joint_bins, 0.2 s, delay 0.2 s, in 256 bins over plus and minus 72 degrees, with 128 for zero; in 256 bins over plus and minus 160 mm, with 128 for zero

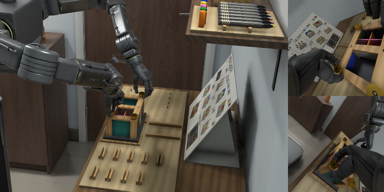R joints 98 44 -119 108 115 -37 -45, 444 -88 122, 0 -3 -100, -2 100 -3, 32, tips 12 17 104, 20 61 105, 5 61 105, -9 34 55, -18 33 50. L joints 100 38 -121 107 57 -39 58, 531 92 121, -2 1 -100, -86 50 3, 31, tips 13 -17 104, 19 -61 106, 5 -61 105, -8 -35 54, -18 -33 49. Torso joints 790. Base. Camera 726 -1442 868, -11 89 -44, 99 14 4

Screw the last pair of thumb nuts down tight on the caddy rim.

129 120 127 119 131 113 106 70 128 130 128 128 126 128 128 126 128 128 128 128 128 128 128 129 120 126 125 133 114 150 66 128 126 128 128 131 128 128 130 128 128 128 128 128 128 128 128 128 128 128
